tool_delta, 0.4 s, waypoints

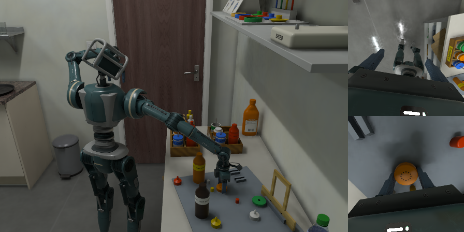R 250 959 1195, 0 100 0, 14 0 -99, 57. L -421 567 1911, 0 100 0, 92 0 -38, 110. Base. Camera 982, 0 41 91, 100 1 0

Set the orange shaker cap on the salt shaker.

R501498473500500500490
